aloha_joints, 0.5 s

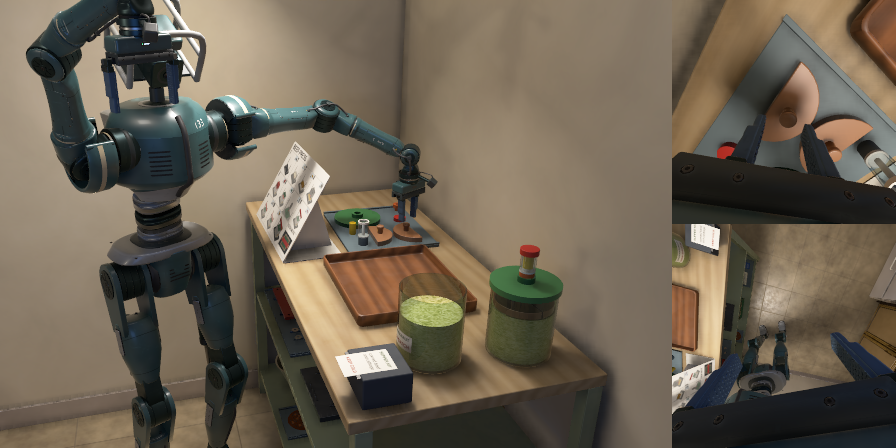R joints 155 18 -144 49 -31 115 -166, 451 -257 1474, 0 0 -100, 0 -100 0, 110. L joints 89 86 -119 54 -73 66 -38, 302 716 940, -1 1 -100, -6 -100 -1, 44. Torso joints 499. Base. Camera 1569 -846 1721, -66 65 -38, 70 72 0
[1.561, 1.498, -2.085, 0.949, -1.267, 1.154, -0.665, 0.40, 2.699, 0.307, -2.516, 0.849, -0.549, 2.013, -2.894, 1.00, 0.499, 0.000, 0.000, 0.000]

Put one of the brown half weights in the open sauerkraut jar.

[1.459, 1.445, -2.116, 0.900, -1.157, 1.065, -0.657, 0.40, 2.700, 0.309, -2.516, 0.852, -0.549, 2.011, -2.893, 1.00, 0.499, 0.000, 0.000, 0.000]
